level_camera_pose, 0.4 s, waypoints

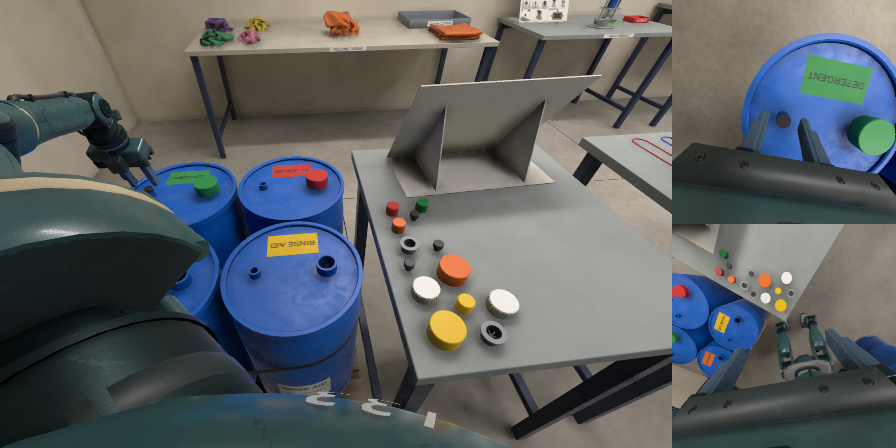R 212 16 242, 0 100 0, 77 0 -64, 110. L -478 446 617, -2 97 25, 100 0 8, 41. Base. Head 40 44. Camera 494, 0 69 72, 100 0 0
R553504311500600500577500436110 L380612404498597525600500508041 B500500500 E500500

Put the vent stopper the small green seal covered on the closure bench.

R553504310 L381615404498597525600500508040
